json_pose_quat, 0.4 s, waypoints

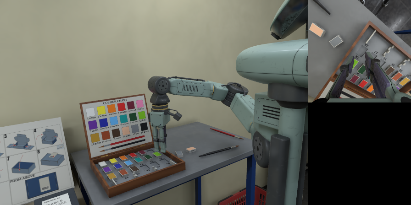R 565 216 76, 0 0 -100, -67 74 0, 30. Base. Camera -176 548 422, 90 -38 -20, -40 -92 -6
{"arm": {"position": [0.565, 0.216, 0.076], "rotation": [0.000, -0.360, 0.933, 0.001], "gripper": 0.030}, "base": [0.000, 0.000, 0.000]}

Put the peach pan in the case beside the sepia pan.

{"arm": {"position": [0.586, 0.114, 0.076], "rotation": [0.000, -0.578, 0.816, 0.000]}}
